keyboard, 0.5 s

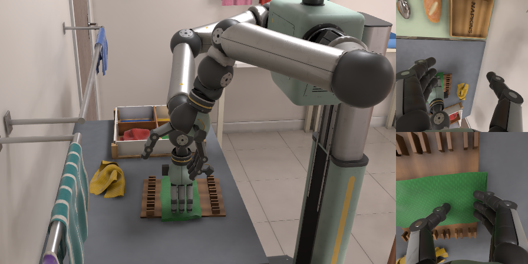R -31 767 1070, 0 100 0, 6 0 -100, 44, tips 0 -32 145, 23 30 146, 0 30 147, -23 30 146. L -51 492 847, -41 91 -7, -90 -42 -13, 99, tips 0 59 146, 23 -57 147, 0 -58 147, -23 -58 147. Base. Camera 800, 1 44 90, 100 -3 0

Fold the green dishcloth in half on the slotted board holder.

R> f5
